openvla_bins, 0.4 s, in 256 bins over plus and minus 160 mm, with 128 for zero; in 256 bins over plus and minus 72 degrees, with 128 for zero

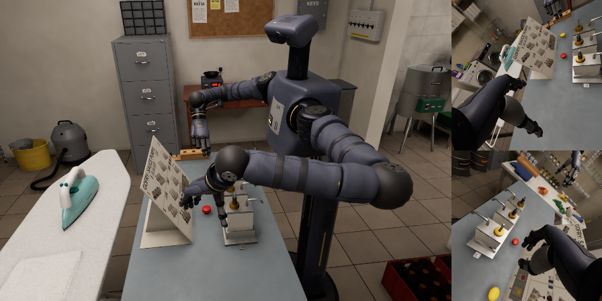R -84 1 1257, 5 88 47, 13 46 -88, 25, tips 15 27 124, 24 67 125, 6 67 125, -10 40 66, -21 39 60. L -45 160 769, 2 89 46, 70 32 -64, 96, tips 15 12 123, 21 -106 124, 4 -106 125, -13 -107 122, -28 -104 102. Base. Camera 807, -2 -89 -46

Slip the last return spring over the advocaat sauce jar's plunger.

82 109 197 129 152 142 67 128 128 128 128 128 128 128 128 128 128 128 128 128 128 128 128 128 128 128 128 128 255 128 128 128 128 128 128 128 128 128 128 128 128 128 128 128 128 128 128
